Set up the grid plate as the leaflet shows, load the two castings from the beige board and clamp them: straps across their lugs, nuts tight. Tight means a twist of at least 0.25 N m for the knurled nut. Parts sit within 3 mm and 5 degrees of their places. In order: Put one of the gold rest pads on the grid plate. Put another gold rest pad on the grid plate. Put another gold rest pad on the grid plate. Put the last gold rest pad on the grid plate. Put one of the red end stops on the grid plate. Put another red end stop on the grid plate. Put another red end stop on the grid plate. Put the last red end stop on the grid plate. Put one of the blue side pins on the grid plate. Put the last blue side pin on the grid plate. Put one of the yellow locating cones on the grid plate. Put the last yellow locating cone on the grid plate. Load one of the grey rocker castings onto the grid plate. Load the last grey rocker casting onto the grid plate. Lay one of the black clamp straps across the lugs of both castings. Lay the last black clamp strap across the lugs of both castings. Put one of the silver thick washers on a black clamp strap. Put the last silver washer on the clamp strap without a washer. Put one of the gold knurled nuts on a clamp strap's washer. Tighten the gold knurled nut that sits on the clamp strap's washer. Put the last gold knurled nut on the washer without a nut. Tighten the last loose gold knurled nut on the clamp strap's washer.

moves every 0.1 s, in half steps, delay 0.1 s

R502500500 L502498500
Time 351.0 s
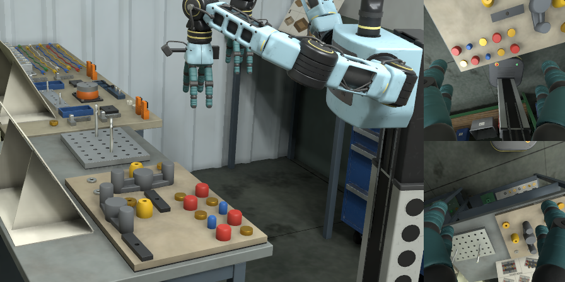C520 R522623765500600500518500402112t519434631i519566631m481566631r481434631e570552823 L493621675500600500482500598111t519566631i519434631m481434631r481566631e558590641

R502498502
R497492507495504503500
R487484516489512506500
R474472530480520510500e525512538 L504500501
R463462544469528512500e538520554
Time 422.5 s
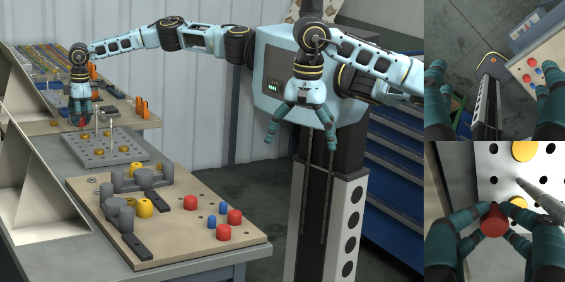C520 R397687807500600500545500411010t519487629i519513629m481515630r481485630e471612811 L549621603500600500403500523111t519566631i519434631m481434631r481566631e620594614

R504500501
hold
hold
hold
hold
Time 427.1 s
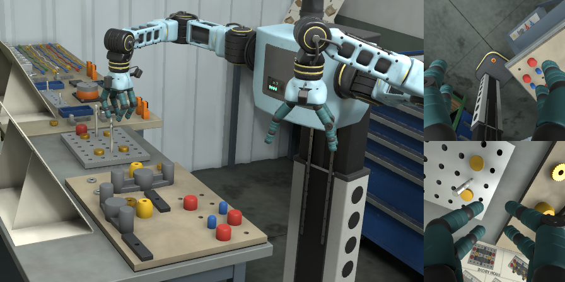C520 R438664751499600501580501440026t518479631i519521631m481521631r481480631e476609816 L549621603500600500403500523111t519566631i519434631m481434631r481566631e620594614

R597526377499468499500
R595526378497468497500
R594528377497470497500e435508406
R594528377497470497500e437510394
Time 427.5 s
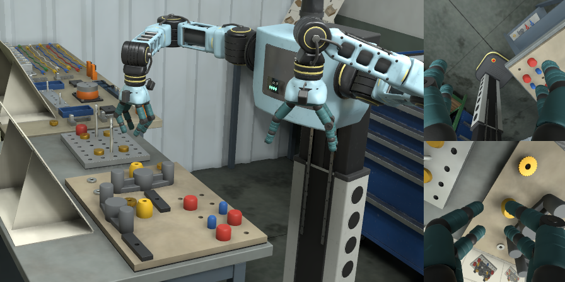C520 R452668732499600501589501455026t518479631i519521631m481521631r481480631e466610804 L549621603500600500403500523111t519566631i519434631m481434631r481566631e620594614

R594526377499470499500e440506383
R595526378499468499500e448512371
R595526378499468499500
R595526378499468499500
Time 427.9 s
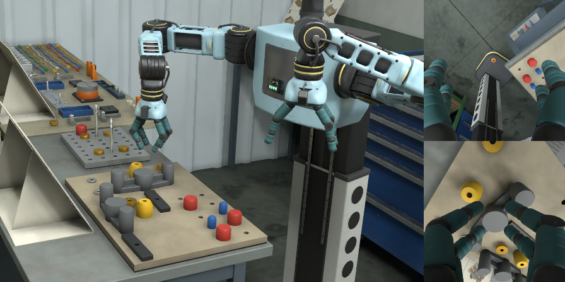C520 R465672713500600501595501469026t518479631i519521631m481521631r481480631e458612786 L549621603500600500403500523111t519566631i519434631m481434631r481566631e620594614

R595528378499470499500
R597530380499470499500
R594532382497472500500
R587534390497478500500e516522364
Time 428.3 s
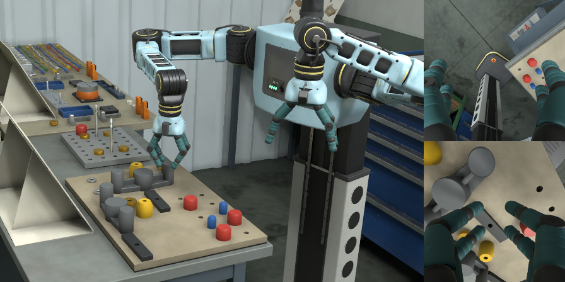C520 R479677694500600501599500485026t518479631i519521631m481521631r481480631e455616762 L550621602500600500403500523111t519566631i519434631m481434631r481566631e620594614

R578536403497484500500e523520379
R560538427e523516409
R541538453e518520443
R522528477e510514471
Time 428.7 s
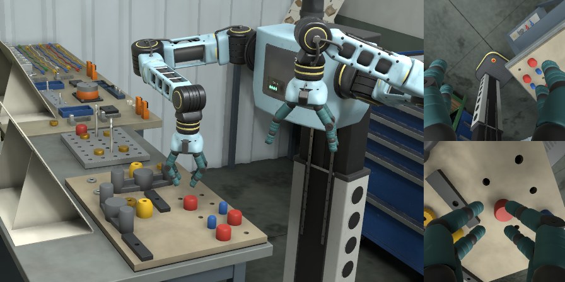C520 R489681680499600501600501493026t518479631i519521631m481521631r481480631e457618749 L550621602500600500403500523111t519566631i519434631m481434631r481566631e620594614

hold
R504506498
hold
hold
